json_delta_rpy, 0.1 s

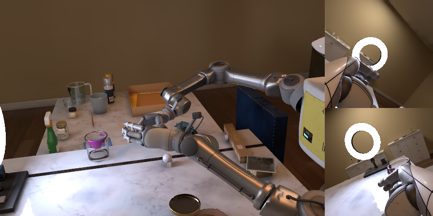R 733 -193 1024, 32 84 -44, 95 -30 12, 104, tips 9 -10 133, 25 112 135, 7 112 136, -11 113 132. L 759 -8 1161, 24 -96 -15, -96 -21 -19, 104, tips 9 10 133, 25 -112 135, 6 -113 135, -11 -113 131. Camera 835 961 1619, -13 -92 -38, -98 17 -5

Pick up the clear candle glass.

{"right": {"position": {"x": 11.7, "y": -10.4, "z": -1.4}, "rotation": {"roll": 0.9, "pitch": 0.4, "yaw": -2.1}}, "left": {"position": {"x": 2.2, "y": 0.0, "z": -6.5}, "rotation": {"roll": 0.3, "pitch": 0.0, "yaw": -1.9}}}
